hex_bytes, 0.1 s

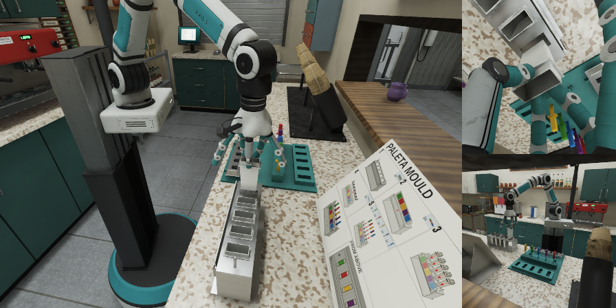R 51 339 508, 0 100 3, 18 -3 98, 24, tips 0 -21 147, 89 -29 145, 11 15 146, -12 15 146, -89 -29 145. Base. Camera 561, 0 54 84, 100 0 0

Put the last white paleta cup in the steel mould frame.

8007FD8977FF808801F23800800800800800800800800800800800800800800800800800800
